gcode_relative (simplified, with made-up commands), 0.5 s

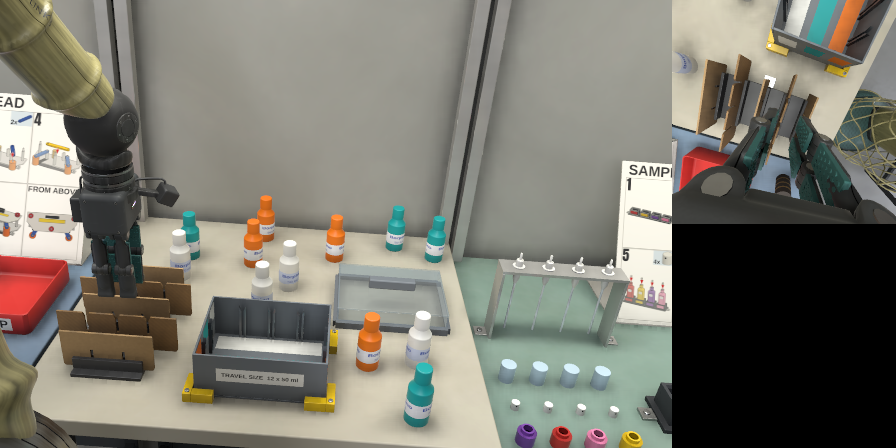R 600 -324 134, 0 -1 -100, -94 35 -1, 26. Camera -192 -316 639, 81 -34 -47, -35 -93 7

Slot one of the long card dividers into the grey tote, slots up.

G91 G1 X3.8 Y4.8 Z-11.4 A0.0 B0.1 C-2.1 S26.0
